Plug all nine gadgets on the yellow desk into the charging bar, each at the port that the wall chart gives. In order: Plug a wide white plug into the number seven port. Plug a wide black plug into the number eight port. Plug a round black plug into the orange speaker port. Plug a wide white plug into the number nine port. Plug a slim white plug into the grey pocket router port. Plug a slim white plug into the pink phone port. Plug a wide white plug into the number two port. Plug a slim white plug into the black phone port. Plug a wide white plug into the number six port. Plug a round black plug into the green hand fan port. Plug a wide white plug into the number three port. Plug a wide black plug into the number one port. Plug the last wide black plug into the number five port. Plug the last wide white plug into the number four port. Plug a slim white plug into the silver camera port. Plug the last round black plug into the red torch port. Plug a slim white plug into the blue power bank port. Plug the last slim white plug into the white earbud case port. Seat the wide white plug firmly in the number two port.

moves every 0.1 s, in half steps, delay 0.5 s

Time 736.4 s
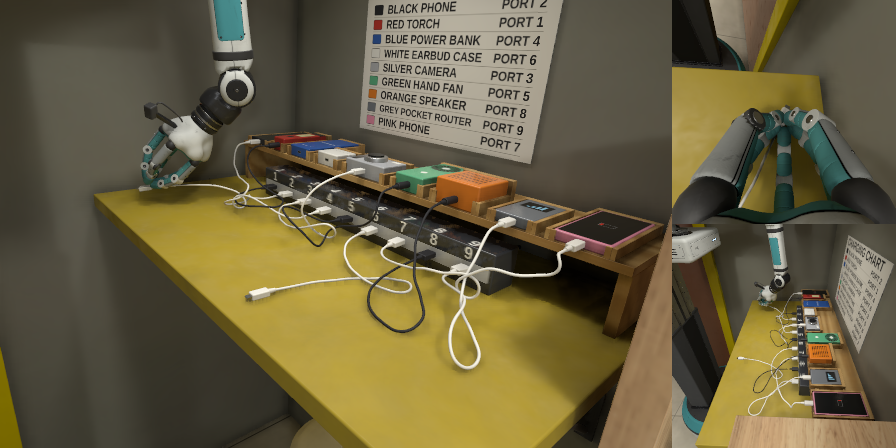C520 R410562479432573499521521596009t500488648i510497647m507510648r493510648l488496647e442417460

R508494497502536504500l504502498
R510494497502536504500
R510492499502536504500r501496498l504503497
R508494499504536504500l505503497
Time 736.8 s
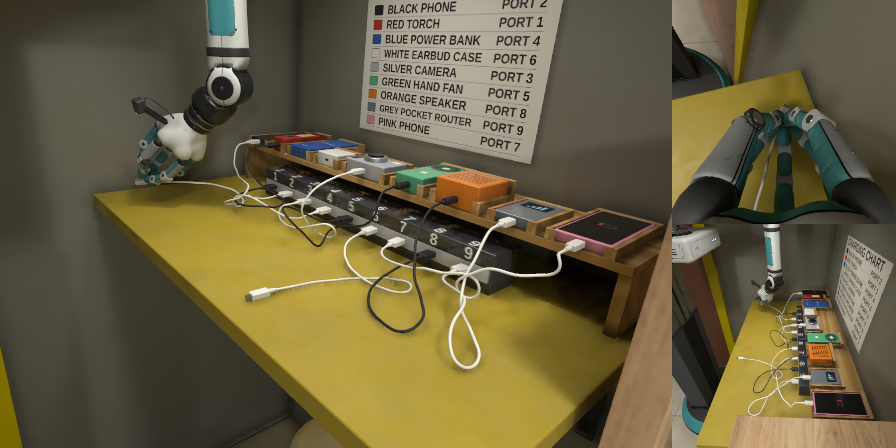C520 R409560479431570518545522586008t500488648i511497647m508510648r494510647l488496648e446414457

R508494499504536504500r500495498
R508494499504536502500r500495497
R510494499504536502500l506504496
R510494499504536502500r499495497
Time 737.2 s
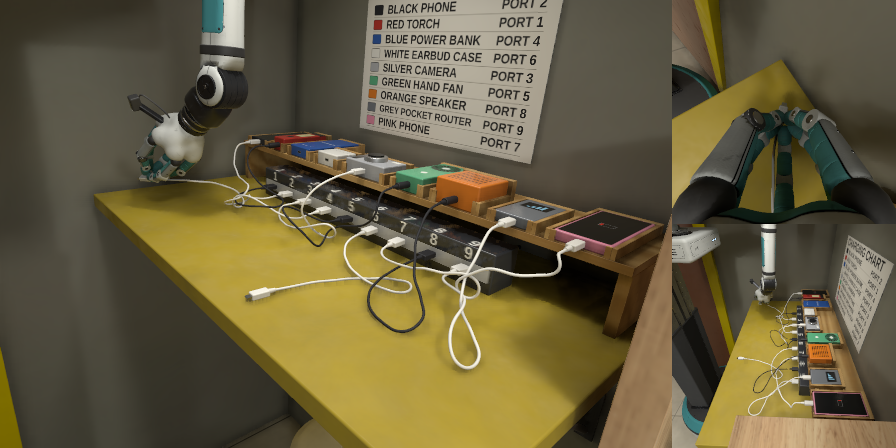C520 R412559479437568537567523571008t500488648i511497647m508510648r495509647l488496648e450414454

R508494501504536502500r499496498
R508494501504536502500l507504496
R508492499504536502500r498496499
R510492497502536500500l508505496
